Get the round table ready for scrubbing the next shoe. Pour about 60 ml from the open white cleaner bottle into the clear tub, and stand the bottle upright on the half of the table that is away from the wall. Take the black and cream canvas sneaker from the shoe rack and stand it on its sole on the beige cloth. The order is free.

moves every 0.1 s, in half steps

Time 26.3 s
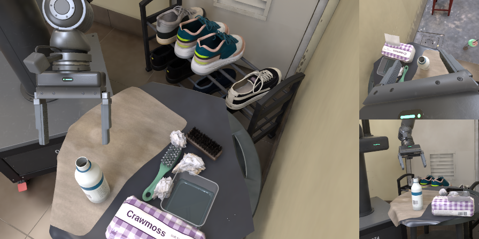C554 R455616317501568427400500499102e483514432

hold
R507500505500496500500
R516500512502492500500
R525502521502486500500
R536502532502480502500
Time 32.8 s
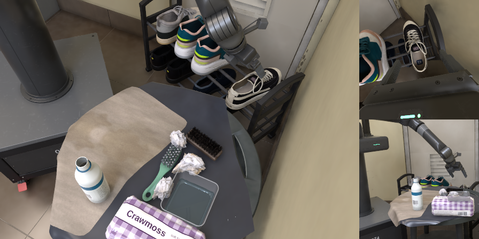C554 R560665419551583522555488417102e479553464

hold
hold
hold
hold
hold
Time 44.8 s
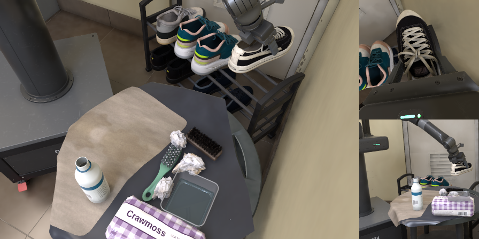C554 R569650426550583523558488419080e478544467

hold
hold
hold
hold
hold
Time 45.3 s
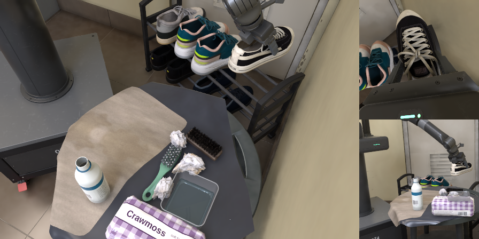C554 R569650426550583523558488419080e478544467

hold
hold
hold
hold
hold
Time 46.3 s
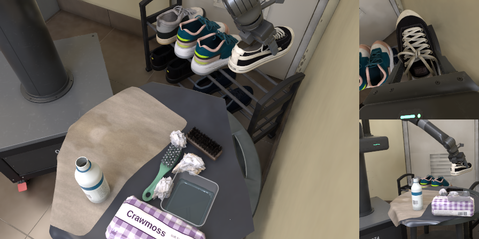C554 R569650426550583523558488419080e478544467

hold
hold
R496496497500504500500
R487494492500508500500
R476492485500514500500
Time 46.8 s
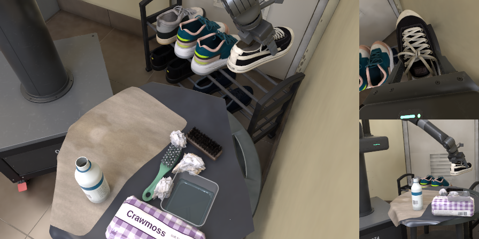C554 R569650425551583522556488418080e478543468

R465490478500522500500
R454486473500530500500
R448484468500534500500
R443484463500536500500e486476532
R443484465500536500500
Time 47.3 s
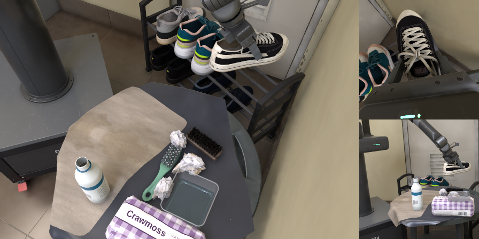C554 R556647417555583507531488406080e475537475

R443484463500538500500
R443484465500538500500
R441486465500536500500
R441488465500536500500
R439490463500538500500
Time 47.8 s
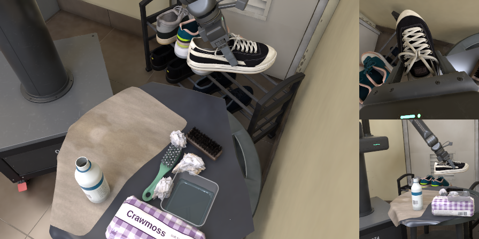C554 R542644408555583490500488401080e472530481

R439490465500538500500e490484515
R441490465500536500500
R441490463498536500500
R439492465500538500500
R439492465500538500500
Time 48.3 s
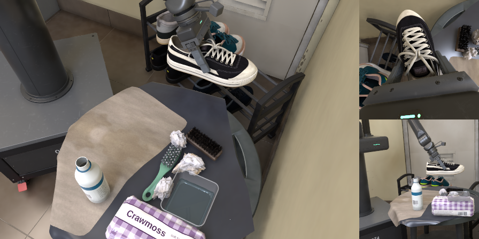C554 R524642397547583470463488408080e470525483

R439494465500536500500
R439494465500536500500
R437496466500538500500
R437500468500538500500
R437500468500538500500
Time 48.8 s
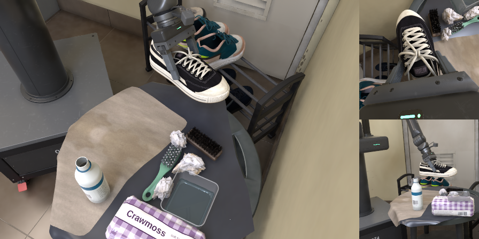C554 R508641388534583456433488426080e471520481

R439500467500536500500
R437500468500536500500
R437502468498538500500
R436502468498538500500
R438502469500536500500
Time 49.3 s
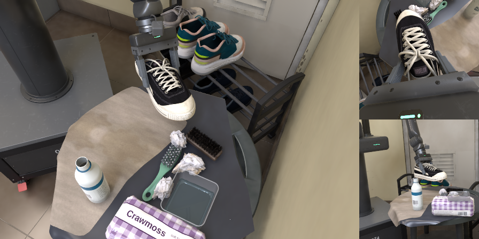C554 R491642379517583447412488454080e474517474

R438504469500536500500
R436506470500538502500
R436506468500538500500
R438508469500536500500
R440510471500536500500
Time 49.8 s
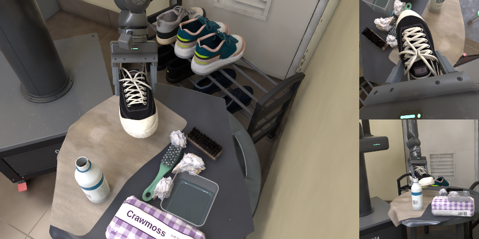C554 R474644370498583445402488486080e478515461

R442512471500536500500
R450518472500530500500
R461530475500522500500
R473540479500514500500
R484548482500508500500
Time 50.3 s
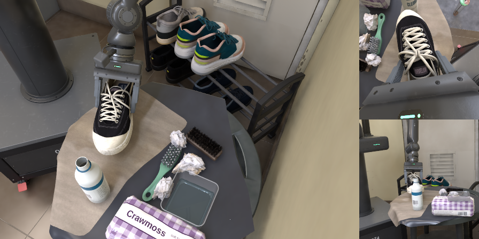C554 R462651363485583447401488510080e483520448

R494546487
R497540490
R499528494
R500518498
R502510500
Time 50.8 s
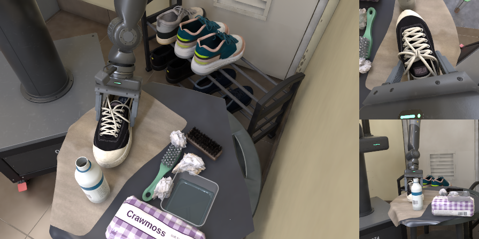C554 R461662360484584448401488512080e484530445

R500504500
hold
R500498500498502500500
hold
hold
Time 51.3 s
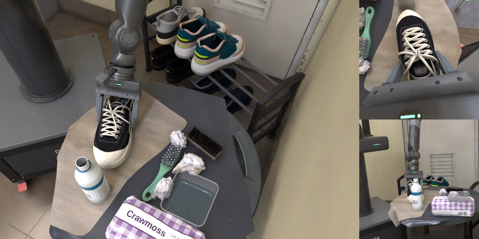C554 R461663360484583447401488512080e484531446

hold
hold
hold
hold
hold
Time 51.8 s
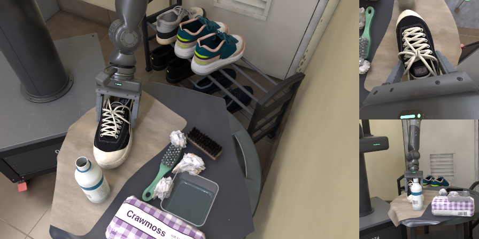C554 R461663360484583447401488512080e484531446

hold
hold
hold
hold
hold
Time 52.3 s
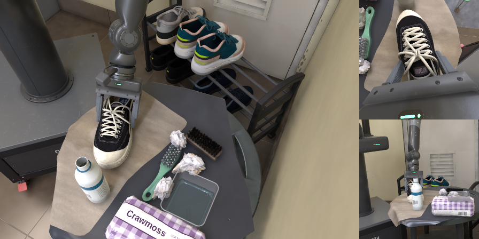C554 R461663360484583447401488512080e484531446

hold
hold
hold
hold
hold
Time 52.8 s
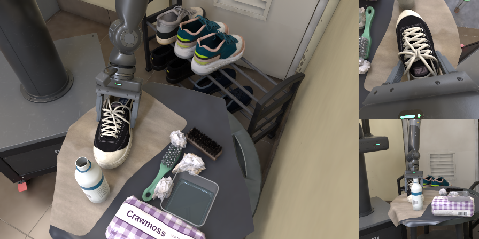C554 R461663360484583447401488512080e484531446

hold
hold
R500500500500500500524
hold
hold
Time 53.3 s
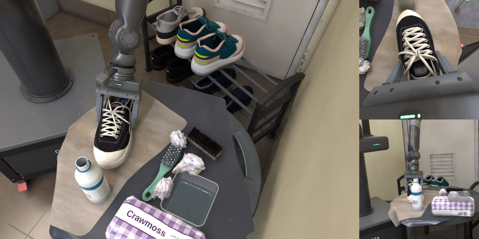C554 R461663360484583447401488512080e484531446

hold
hold
hold
hold
hold
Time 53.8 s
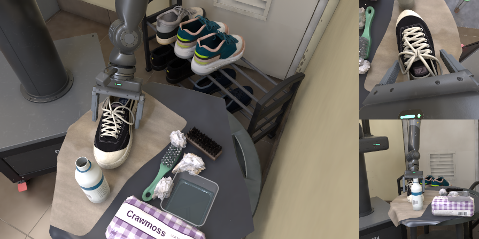C554 R461663360484583447401488512104e484531446

R500498500
R500492502
R500482502
R500470504
R501458506500500502503
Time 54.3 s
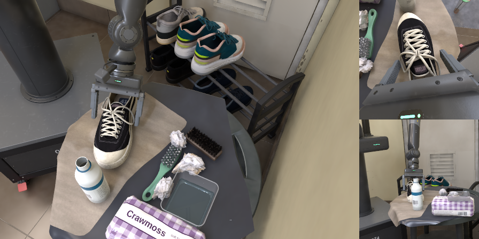C554 R461659361484583447401488512104e484527446

R503444506
R500432504500500500506
R500424500
R500422496
R497428494
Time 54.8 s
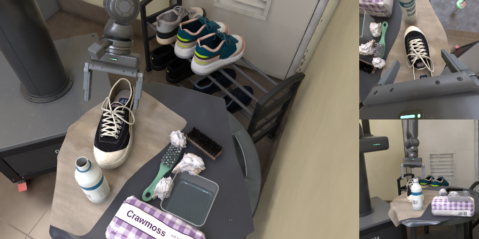C554 R461641361484583447401488512110e481508446

R497438494
R498454496
R500472496
R500488498
hold
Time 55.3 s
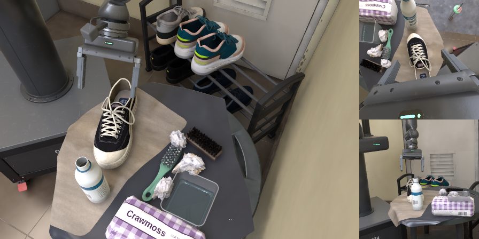C554 R461630360483583447401488512110e477497445

hold
hold
hold
hold
hold
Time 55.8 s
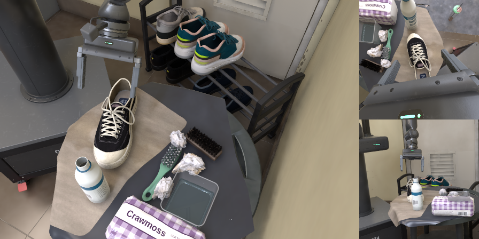C554 R461630360483583447401488512110e477497445

hold
hold
hold
hold
hold
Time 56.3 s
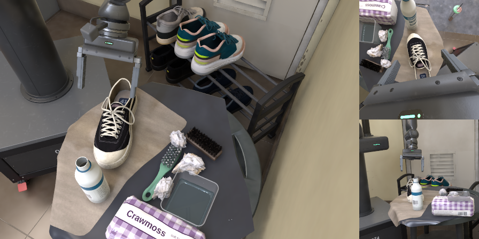C554 R461630360483583447401488512110e477497445

hold
hold
hold
hold
hold
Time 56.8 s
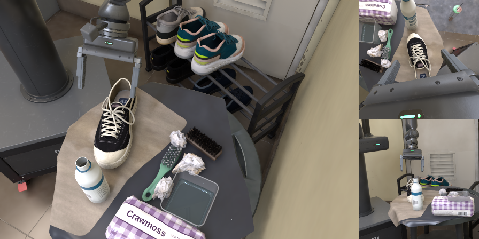C554 R461630360483583447401488512110e477497445

hold
hold
hold
hold
hold
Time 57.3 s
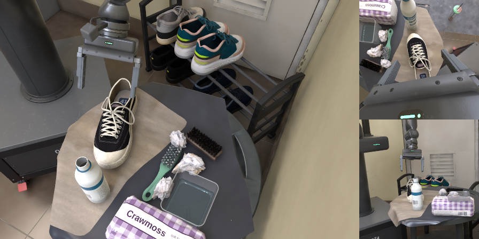C554 R461630360483583447401488512110e477497445

done
